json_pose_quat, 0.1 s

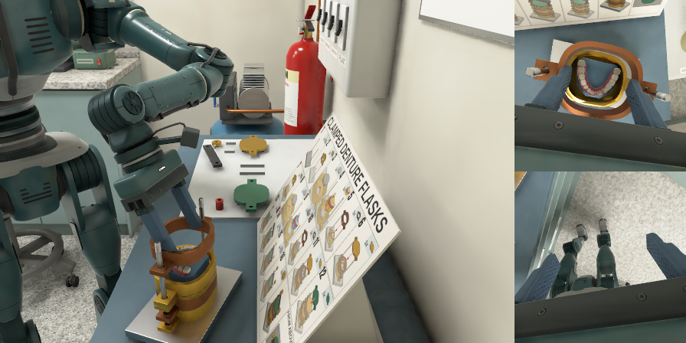R 378 -176 1225, 0 0 -100, 0 -100 0, 110. L 555 104 986, 39 20 -90, 49 -87 2, 70. Base. Camera 1038 -150 1347, -69 58 -43, 65 76 0
{"right": {"position": [0.378, -0.176, 1.225], "rotation": [0.000, -1.000, 0.000, 0.000], "gripper": 0.110}, "left": {"position": [0.555, 0.104, 0.986], "rotation": [0.046, -0.942, -0.252, -0.218], "gripper": 0.070}, "base": [0.000, 0.000, 0.000]}

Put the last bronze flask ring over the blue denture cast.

{"left": {"position": [0.555, 0.104, 0.964], "gripper": 0.082}}
